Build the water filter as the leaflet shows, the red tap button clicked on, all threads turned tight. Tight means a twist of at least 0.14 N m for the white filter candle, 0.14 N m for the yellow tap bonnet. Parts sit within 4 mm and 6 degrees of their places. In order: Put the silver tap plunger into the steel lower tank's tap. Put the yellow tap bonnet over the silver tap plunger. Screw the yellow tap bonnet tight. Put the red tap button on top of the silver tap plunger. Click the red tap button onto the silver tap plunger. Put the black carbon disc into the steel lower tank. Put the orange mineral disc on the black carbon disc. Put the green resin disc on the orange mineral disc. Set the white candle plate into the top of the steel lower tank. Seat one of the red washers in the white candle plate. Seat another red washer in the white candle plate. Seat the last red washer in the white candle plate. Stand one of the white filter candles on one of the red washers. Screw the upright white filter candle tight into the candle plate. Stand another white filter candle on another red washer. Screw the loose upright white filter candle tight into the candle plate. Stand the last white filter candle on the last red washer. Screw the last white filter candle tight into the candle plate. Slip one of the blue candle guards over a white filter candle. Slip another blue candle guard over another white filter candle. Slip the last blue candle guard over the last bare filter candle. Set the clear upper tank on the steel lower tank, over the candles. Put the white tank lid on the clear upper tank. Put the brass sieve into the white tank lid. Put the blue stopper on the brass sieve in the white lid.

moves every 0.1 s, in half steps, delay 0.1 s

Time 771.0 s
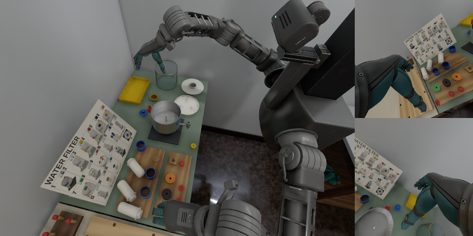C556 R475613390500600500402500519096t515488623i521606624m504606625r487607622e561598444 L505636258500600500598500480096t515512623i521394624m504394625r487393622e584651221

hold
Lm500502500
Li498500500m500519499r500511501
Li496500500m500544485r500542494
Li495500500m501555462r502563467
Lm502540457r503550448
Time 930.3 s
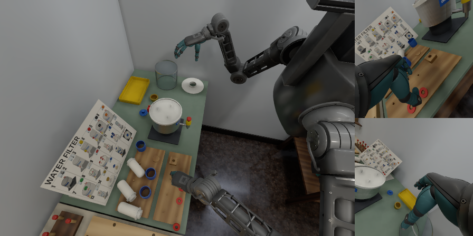C556 R517632439476597496404475484096t515488623i521606624m504606625r487607622e603664447 L512704291500600500587500450026t516482607i516425607m506456574r490460566e594623221

L503538486499490497500
L502522494
L501508498
hold
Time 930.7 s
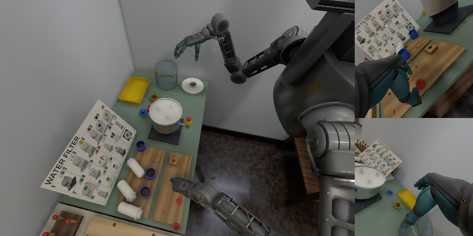C556 R517632439476597496404475484096t515488623i521606624m504606625r487607622e603664447 L513710290501600499589499454026t516482607i516425607m506456574r490460566e595626222

hold
L500508504502500501500
L502520505
L502536505
L502544501
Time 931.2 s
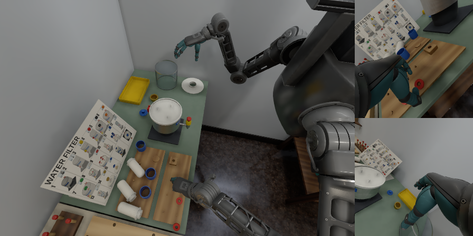C556 R517632439476597496404475484096t515488623i521606624m504606625r487607622e603664447 L513712290501600500589500454026t516482607i516425607m506456574r490460566e596629223

L502538501
L500522500
L498508499
hold
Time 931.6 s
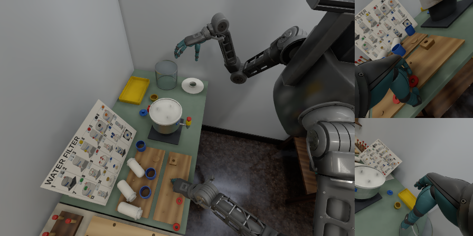C556 R517632439476597496404475484096t515488623i521606624m504606625r487607622e603664447 L513719291500600500589500454026t516482607i516425607m506456574r490460566e597633225

hold
Lt501495500i501504501
hold
Li501505501
L503502499501500498500i500505500
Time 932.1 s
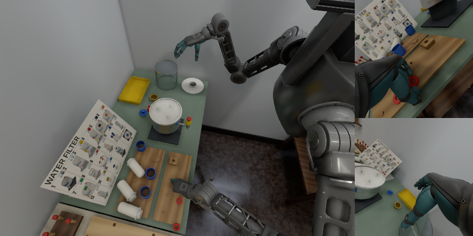C556 R517632439476597496404475484096t515488623i521606624m504606625r487607622e603664447 L512719290500600500589500454020t517478607i517428607m506456574r490460566e597633225

Lt500499500i500505500
Lt500497500i500505500
Lt500497500i500504501
Lt500499500i500500501
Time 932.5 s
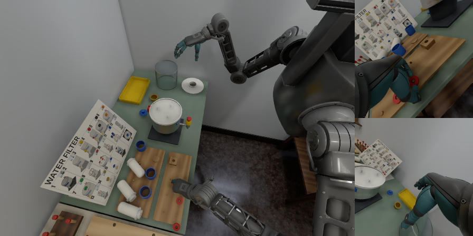C556 R517632439476597496404475484096t515488623i521606624m504606625r487607622e603664447 L513719290501600501589500454015t517475607i517434608m506456574r490460566e597633225

Lt500499499i500502499m500500498r500500499
Lm500500497r500500497
Lt500498499i500503499m500500497
Lm500500497r500500497
Lm500500497r500499498
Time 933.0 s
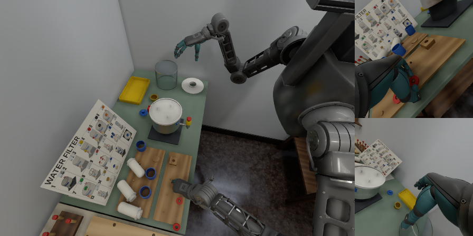C556 R517632439476597496404475484096t515488623i521606624m504606625r487607622e603664447 L513719290501600501589500454015t517475606i517434607m506456571r490460563e597633225

Lr500499498
hold
hold
L502494501
L502486501
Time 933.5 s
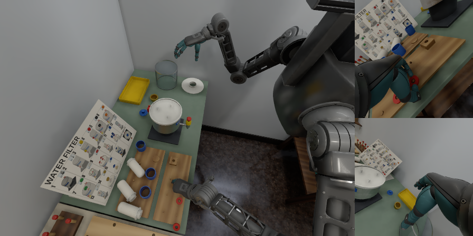C556 R517632439476597496404475484096t515488623i521606624m504606625r487607622e603664447 L513718290501600501589499454014t517475606i517434608m506456569r490459561e597633225

L500478500
L497472501
L496460505500502500500
L496446511500506500500
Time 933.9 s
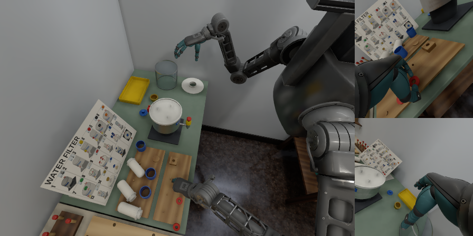C556 R517632439476597496404475484096t515488623i521606624m504606625r487607622e603664447 L513713291501600501589499454014t517475606i517434608m506456569r490459561e596629223

L488428530500508500500
L481418548500510500500
L475416563500512500500
L474422571500514500500
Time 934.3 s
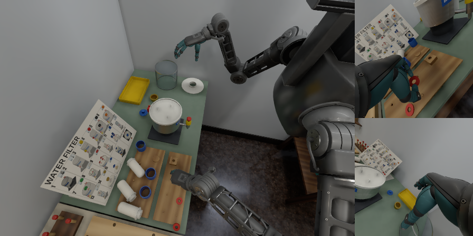C556 R517632439476597496404475484096t515488623i521606624m504606625r487607622e603664447 L509697299501600500585499447014t517475606i517434608m506456569r490459561e591626223

L471430579502514501500
L472434583502514501500
L470438587500516500500
L468442588500516500500
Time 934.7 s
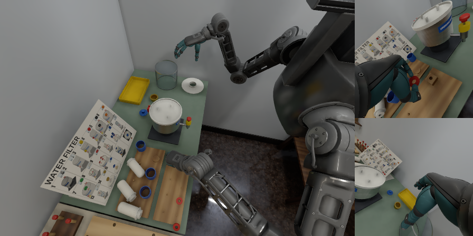C556 R517632439476597496404475484096t515488623i521606624m504606625r487607622e603664447 L504684314500600501580500440014t517475606i517434608m506456569r490459561e584633229

L467446590500514500500
L467448590500514500500
L468450593502514501500
L465454594502516501500
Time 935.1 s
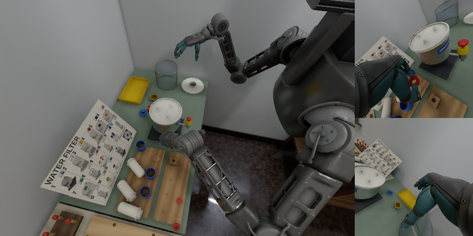C556 R517632439476597496404475484096t515488623i521606624m504606625r487607622e603664447 L497672335500600501572500431014t517475606i517434608m506456569r490459561e566643247

L467458595500516500500
L465460596500514500500
L466464598500514500500
L466468598500514500500
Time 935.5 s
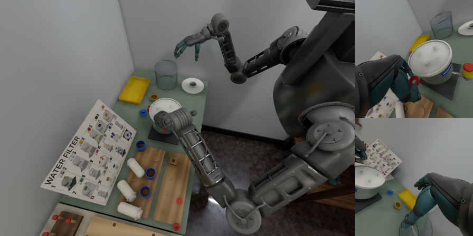C556 R517632439476597496404475484096t515488623i521606624m504606625r487607622e603664447 L490664352501600500565500424014t517475606i517434608m506456569r490459561e556644260

L465476600500514500500
L466486598502512501500
L469502589502510501500
L475518574500510500500
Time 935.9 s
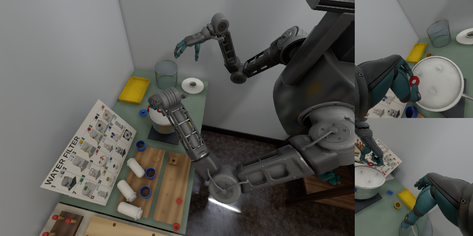C556 R517632439476597496404475484096t515488623i521606624m504606625r487607622e603664447 L482661374501600500557500418014t517475606i517434608m506456569r490459561e543641283

L484528547500508500500
L491530522
L496522505
hold
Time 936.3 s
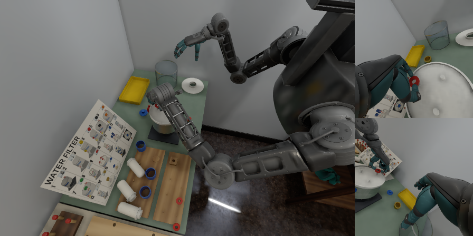C556 R517632439476597496404475484096t515488623i521606624m504606625r487607622e603664447 L480665381501600500554499416014t517475606i517434608m506456569r490459561e542640290

L500500500
hold
hold
L498502499502500494500
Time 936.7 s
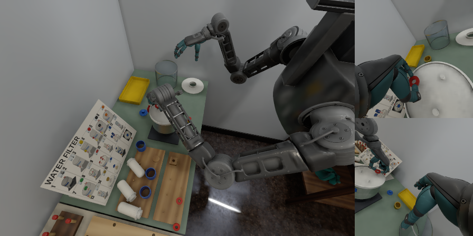C556 R517632439476597496404475484096t515488623i521606624m504606625r487607622e603664447 L480666381501600500554500416014t517475606i517434608m506456569r490459561e542641290

L498504499505500487500
L496504499507500483500
L496504499506500485500
L498506499504500491500
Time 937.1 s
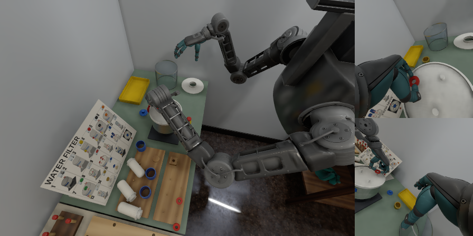C556 R517632439476597496404475484096t515488623i521606624m504606625r487607622e603664447 L479667381511599504554498416014t517475606i517434608m506456569r490459561e542640291

L500510500
L500514500
L500518500
L500520500
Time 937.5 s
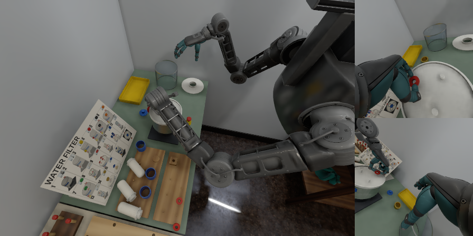C556 R517632439476597496404475484096t515488623i521606624m504606625r487607622e603664447 L479669381512599505554497416014t517475606i517434608m506456569r490459561e542641291

L500520500
L500516500
L500512500
L500508500
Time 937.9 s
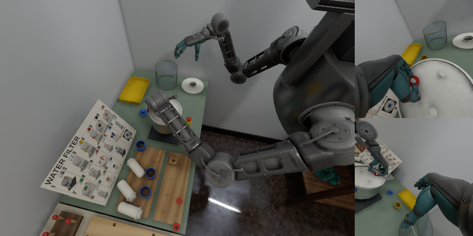C556 R517632439476597496404475484096t515488623i521606624m504606625r487607622e603664447 L479673381512599505554497416014t517475606i517434608m506456569r490459561e543642291

hold
hold
Lt500499500
Lt500499500i500501500
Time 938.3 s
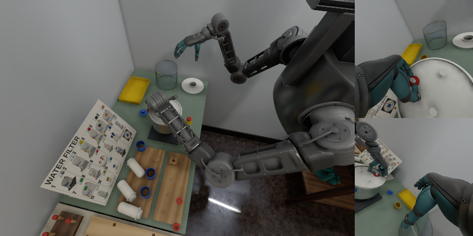C556 R517632439476597496404475484096t515488623i521606624m504606625r487607622e603664447 L479673381512599505554497416014t517475607i517434608m506456569r490459561e543642291

Lt500501500i500499500
Lt500504500i500496500
Lt499506501i499494500
Lt499504500i499494500m500500502r500500502
Lm500500504r500501504
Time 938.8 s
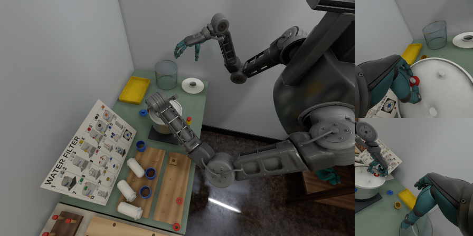C556 R517632439476597496404475484096t515488623i521606624m504606625r487607622e603664447 L479673381512599505554497416021t517479607i517430608m506456569r490459561e543642291

Li500497500m500500504
Lm500500503r500500503
hold
Lr500500501
hold
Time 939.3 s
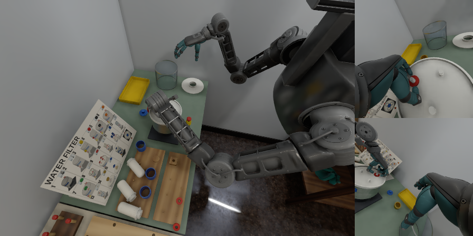C556 R517632439476597496404475484096t515488623i521606624m504606625r487607622e603664447 L479673381512599505554498416023t516480607i517427607m506457574r490460566e543642291

Li499499500
L500496500
L500474500
L501448496t500502500i500498500
L504438480500498500500
L510444459500494500500i500499500
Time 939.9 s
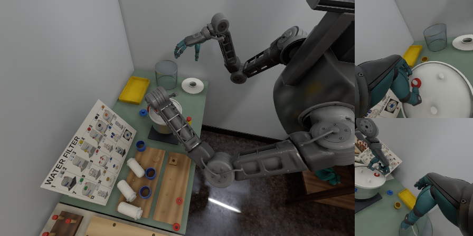C556 R517632439476597496404475484096t515488623i521606624m504606625r487607622e603664447 L480665379512599505554498416026t516481607i516425608m506457574r490460566e542640290

L520464428499490502500
L526484405497488501500
L530504389497488501500
L530514389499488502500
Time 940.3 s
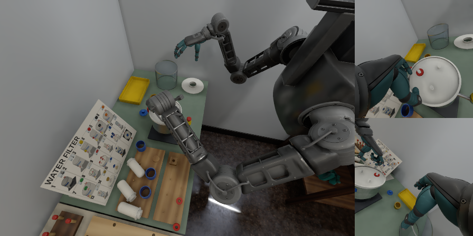C556 R517632439476597496404475484096t515488623i521606624m504606625r487607622e603664447 L484660365510599505560498420026t516482607i516424608m506457574r490460566e545642279

L530524389499488504500
L530528391497486503500
L529534393497486503500
L526538394497486501500
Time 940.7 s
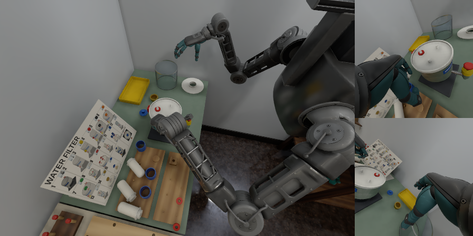C556 R517632439476597496404475484096t515488623i521606624m504606625r487607622e603664447 L490665342507600505568498426026t516482607i516424608m506457574r490460566e556644259

L528540395497486501500
L528542395497486503500e573468413
L528546397497486503500
L527548399497486503500
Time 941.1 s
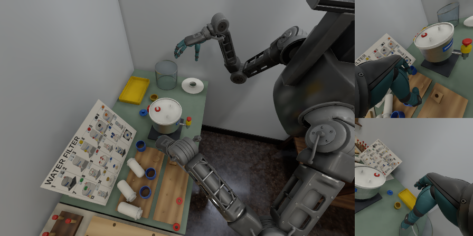C556 R517632439476597496404475484096t515488623i521606624m504606625r487607622e603664447 L496673320505600504575499433026t516482607i516424608m506457574r490460566e571641240

L528550401497486501500
L528554401497486501500
L525558403497486503500
L525562404497486503500
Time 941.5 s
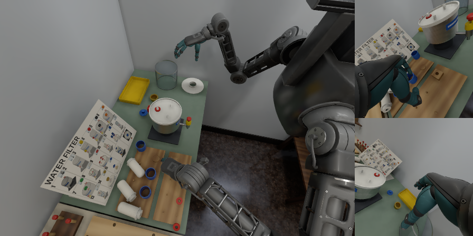C556 R517632439476597496404475484096t515488623i521606624m504606625r487607622e603664447 L502686297503600502582499442026t516482607i516424608m506457574r490460566e588626224

L525566409497486503500
L525570415497488501500
L521574429497490501500
L516572444497490501500
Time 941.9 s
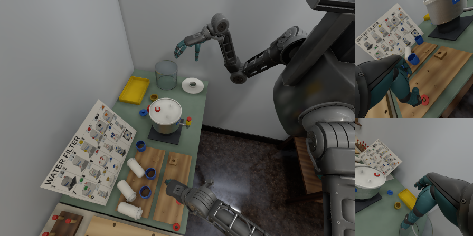C556 R517632439476597496404475484096t515488623i521606624m504606625r487607622e603664447 L507700280501600501586499450026t516482607i516424608m506457574r490460566e594616219

L509560465497492501500
L505544483
L500522494499498502500
L501508498500498500500
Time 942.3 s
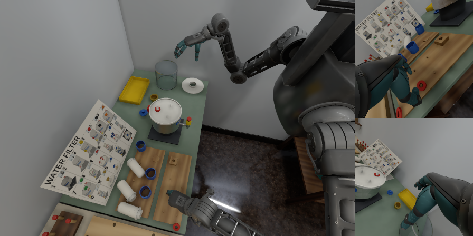C556 R517632439476597496404475484096t515488623i521606624m504606625r487607622e603664447 L508709275501600500588499453026t516482607i516424608m506457574r490460566e597620219

hold
hold
L505508504
L509520506501498498500
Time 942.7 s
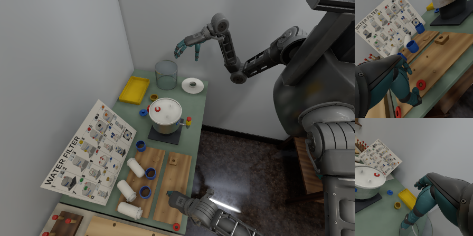C556 R517632439476597496404475484096t515488623i521606624m504606625r487607622e603664447 L509710275501600500589499454026t516482607i516424608m506457574r490460566e597621220

L509538504
L504548500
L502540501
L500524500
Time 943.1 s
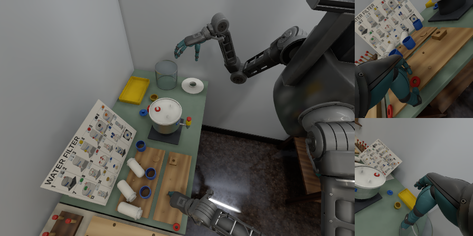C556 R517632439476597496404475484096t515488623i521606624m504606625r487607622e603664447 L510718276502600500589499454026t516482607i516424608m506457574r490460566e599628222

L500508500
hold
L503502499500500500500
Lt500495500i500504501
hold
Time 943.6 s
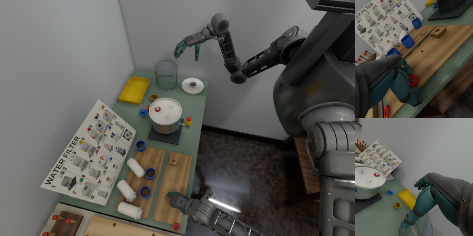C556 R517632439476597496404475484096t515488623i521606624m504606625r487607622e603664447 L510719276501600501589499454025t516481607i517425607m506457574r490460566e599629223

Li500504501
Lt501498500i501505501
hold
Lt501498500i501505500
